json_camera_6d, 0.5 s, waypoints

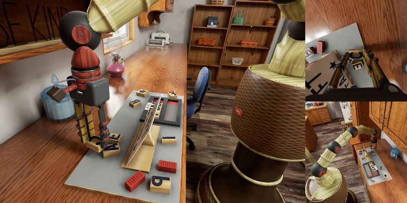R -162 102 480, -4 89 46, -88 -25 41, 49. Camera 396, 4 -89 -45
{"arm": {"position": [-0.162, 0.102, 0.480], "rotation": [-0.474, 0.383, -0.793, -0.879, -0.251, 0.405], "gripper": 0.049}}

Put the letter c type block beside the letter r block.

{"arm": {"position": [-0.083, 0.014, 0.641], "rotation": [-0.327, 0.435, -0.839, -0.945, -0.146, 0.293], "gripper": 0.038}}
